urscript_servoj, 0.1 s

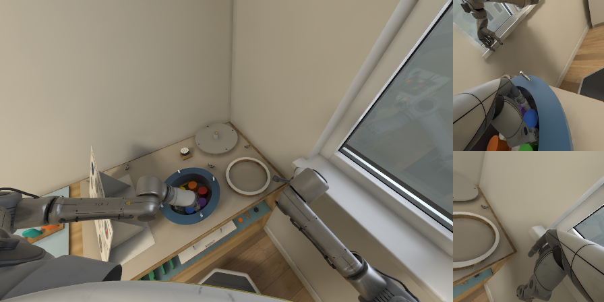R joints 10 26 -39 126 -8 -100 65, 501 -205 1013, 0 0 -100, 93 -37 0, 42, tips 12 11 134, 16 91 135, 7 47 80, -11 44 71. L joints 20 65 -71 124 40 -31 -10, 397 211 901, 9 2 -100, -22 98 0, 23, tips 14 -21 134, 17 -74 135, 7 -48 67, -11 -47 60. Torso joints 933. Base. Camera 131 12 1628, 65 9 -76, 14 -99 0
servoj([0.1714, 0.4512, -0.6864, 2.1936, -0.1389, -1.7523, 1.1323]) # right
rq_move(152) # right
set_thumb([0.012, 0.011, 0.134]) # right
set_index([0.016, 0.091, 0.135]) # right
set_middle([0.007, 0.047, 0.080]) # right
set_ring([-0.011, 0.044, 0.071]) # right
servoj([0.3536, 1.1257, -1.2379, 2.1633, 0.7043, -0.5434, -0.1744]) # left
rq_move(197) # left
set_thumb([0.014, -0.021, 0.134]) # left
set_index([0.017, -0.074, 0.135]) # left
set_middle([0.007, -0.048, 0.067]) # left
set_ring([-0.011, -0.047, 0.060]) # left
set_torso([0.933])
set_base([0.000, 0.000, 0.0000])

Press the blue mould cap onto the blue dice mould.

rq_move(153) # right
set_index([0.017, 0.091, 0.135]) # right
set_middle([0.007, 0.047, 0.081]) # right
set_ring([-0.011, 0.044, 0.070]) # right
servoj([0.3542, 1.1246, -1.2383, 2.1617, 0.7048, -0.5427, -0.1749]) # left
set_index([0.018, -0.073, 0.135]) # left
set_middle([0.007, -0.048, 0.068]) # left
set_ring([-0.011, -0.046, 0.060]) # left
set_base([0.000, 0.000, -0.0003])
